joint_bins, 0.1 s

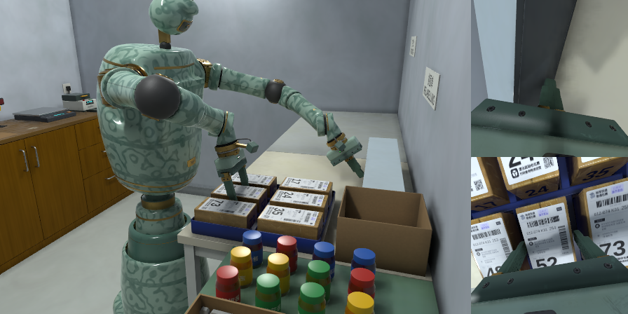R joints 104 42 -119 132 83 -82 -59, 396 -164 63, 25 1 -97, 1 -100 -1, 92. L joints 85 24 -97 66 64 -58 -14, 708 178 40, 61 1 -79, -79 0 -61, 0. Torso joints 289. Base. Camera 748 -1068 475, -36 89 -30, 93 37 -2

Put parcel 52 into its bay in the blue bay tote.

128 128 127 129 126 127 130 224 128 129 128 130 128 126 131 35 128 128 128 128
